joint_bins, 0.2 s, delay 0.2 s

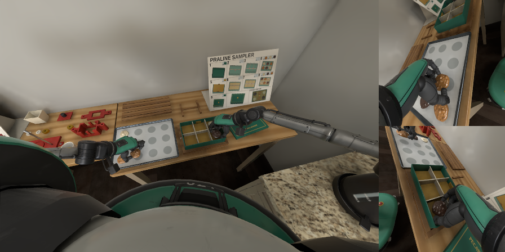R joints 59 48 -90 95 90 -36 -24, 417 -81 58, -12 7 -99, 45 89 1, 28, tips 15 17 125, 15 76 126, 7 44 71, -10 41 63, -22 39 57. L joints -8 92 -49 125 -2 -16 69, 266 295 33, -1 0 -100, -87 49 1, 25, tips 16 -19 107, 16 -74 107, 6 -44 66, -10 -41 59, -22 -40 54. Torso joints 423. Base. Head 8 56. Camera 73 10 610, 55 8 -83, 14 -99 0

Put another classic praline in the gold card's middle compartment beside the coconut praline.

128 128 128 128 128 128 128 69 128 126 128 128 130 128 128 128 128 128 128 128 128 128 128 128 127 133 133 145 122 112 55 128 128 128 128 128 128 128 128 128 128 128 128 128 128 128 128 128 128 128 128 128
